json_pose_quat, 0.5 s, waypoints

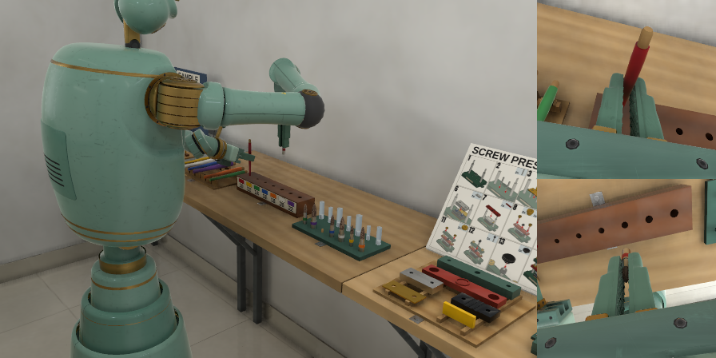R 510 -66 202, 0 0 -100, 1 -100 0, 6. L 505 104 115, 93 1 -37, 1 -100 0, 9. Base. Camera -523 -1304 647, 58 74 -33, 79 -62 1
{"right": {"position": [0.510, -0.066, 0.202], "rotation": [0.002, 1.000, 0.003, 0.002], "gripper": 0.006}, "left": {"position": [0.505, 0.104, 0.115], "rotation": [0.001, -0.828, -0.003, -0.561], "gripper": 0.009}, "base": [0.000, 0.000, 0.000]}

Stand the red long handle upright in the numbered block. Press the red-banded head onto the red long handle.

{"right": {"position": [0.510, -0.067, 0.202], "gripper": 0.000}, "left": {"position": [0.505, 0.104, 0.102], "gripper": 0.000}}
